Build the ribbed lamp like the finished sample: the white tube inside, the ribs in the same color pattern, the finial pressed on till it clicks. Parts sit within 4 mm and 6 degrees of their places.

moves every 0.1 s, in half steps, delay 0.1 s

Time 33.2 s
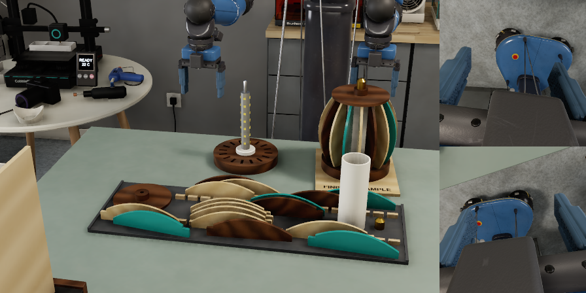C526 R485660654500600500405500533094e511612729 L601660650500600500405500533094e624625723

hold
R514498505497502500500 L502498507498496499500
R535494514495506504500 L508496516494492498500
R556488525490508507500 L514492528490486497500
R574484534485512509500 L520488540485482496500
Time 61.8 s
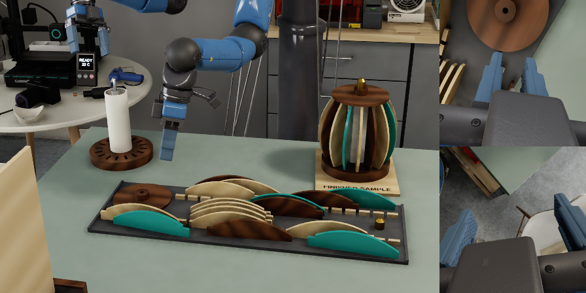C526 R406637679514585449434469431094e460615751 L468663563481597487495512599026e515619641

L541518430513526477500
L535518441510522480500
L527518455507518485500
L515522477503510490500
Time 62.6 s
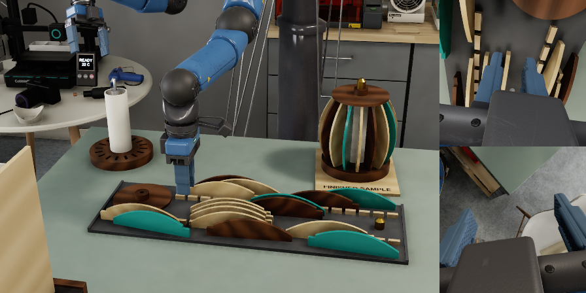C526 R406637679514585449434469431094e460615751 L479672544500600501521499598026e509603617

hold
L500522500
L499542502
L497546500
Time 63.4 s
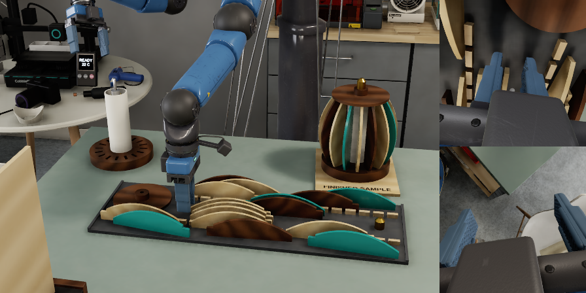C526 R406637679514585449434469431094e460615751 L479683544500600501521499598026e508600614

L522502497
L529500495
L535498494
L536498492
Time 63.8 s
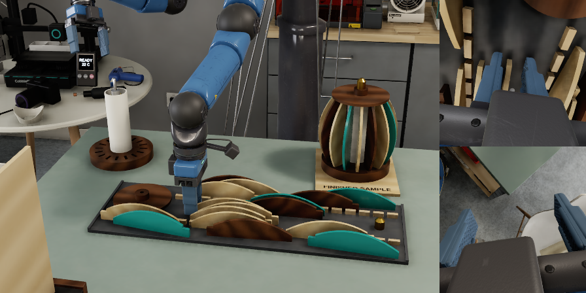C526 R406637679514585449434469431094e460615751 L483684543500600500521500598026e510601614

L536500492
L538500494
L538500494
L536498492
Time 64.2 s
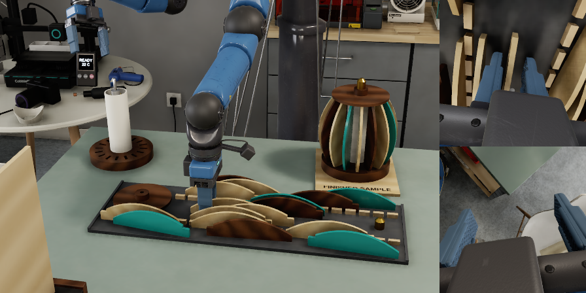C526 R406637679514585449434469431094e460615751 L491684541500600500521500598026e514602614

L536498492
L535500494
L530500493
L518500496
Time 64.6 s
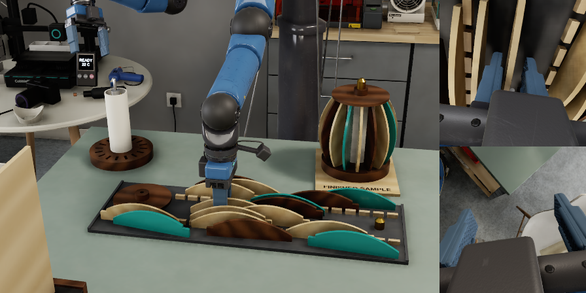C526 R406637679514585449434469431094e460615751 L499684540500600500521500598026e518603614

hold
hold
hold
hold
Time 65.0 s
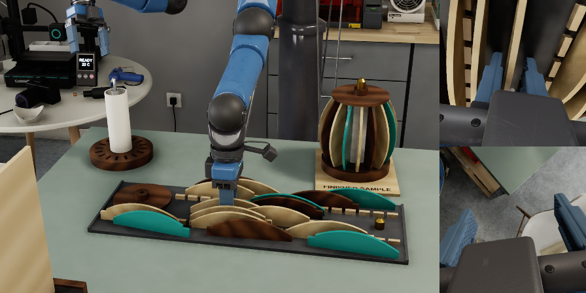C526 R406637679514585449434469431094e460615751 L502684539500600500521500598026e519603614

L497480500
L497458500500500500491
L501440498498500499500
L512430494499500494500
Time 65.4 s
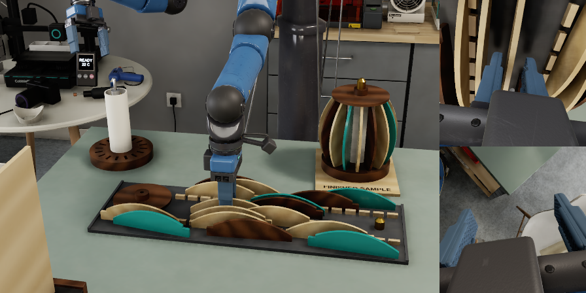C526 R406637679514585449434469431094e460615751 L501678539500600500521500598026e519604615

L545442481497500485500
L576464467494502475500
L589482463495504471500
L592494462495502471500
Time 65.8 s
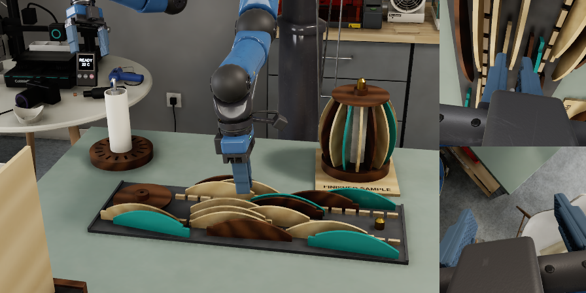C526 R406637679514584449434469431094e460615751 L513667534514599496522501598017e520604615

L579504470494502475500
L561508479496502479500
L536516490497502488500
L514522495
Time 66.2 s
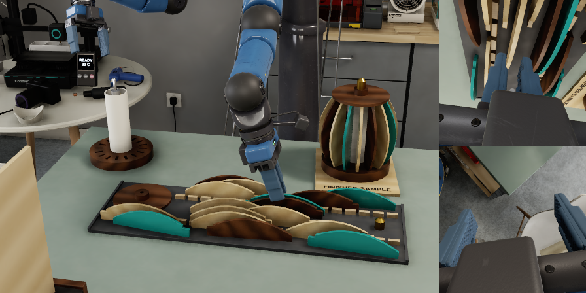C526 R406637679514585449434469431094e460615751 L529668528531595493523500597017e522601611

L503514500498500499500
L500504500
hold
hold
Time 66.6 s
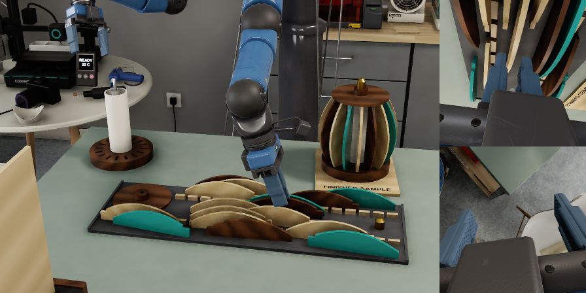C526 R406637679514585449434469431094e460615751 L529671528531595492524500597017e523600610

L500518500
L500536500
L501536498
L501528498
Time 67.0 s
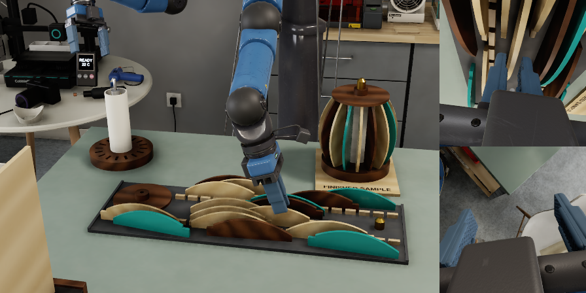C526 R406637679514585449434469431094e460615751 L529676528531595492524500597017e522599609

L500514500
hold
hold
L499498502501500498483
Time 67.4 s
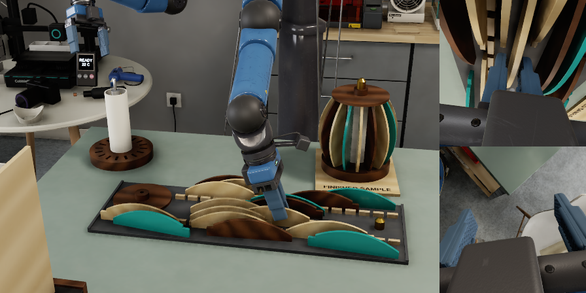C526 R406637679514585449434469431094e460615751 L529679528531595492524500597017e522597607

L500500500
hold
hold
hold
